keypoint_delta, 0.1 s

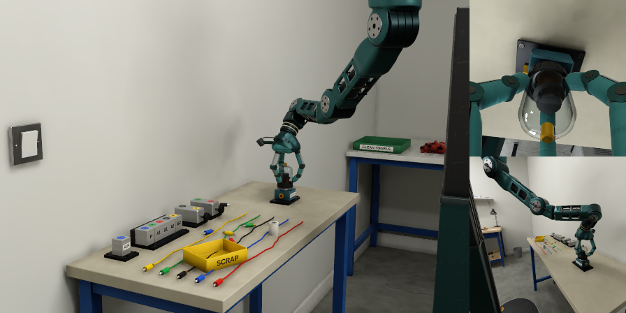R 178 435 1946, 0 100 0, 74 0 67, 44, tips 0 -31 152, 26 15 152, -25 15 152. Base. Camera 519, 0 18 98, 100 0 0

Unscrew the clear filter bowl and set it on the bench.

R500482500510501512490501489t500515495i479488491m521488491 B500500500
